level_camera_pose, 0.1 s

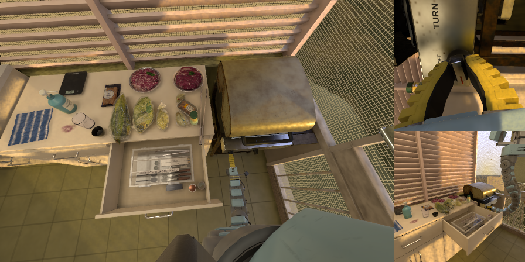R 236 915 175, -6 0 100, 28 96 2, 15. Base. Camera 1618, 0 93 36, 100 0 0
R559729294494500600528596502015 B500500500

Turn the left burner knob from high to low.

R559728294495499600544590503005
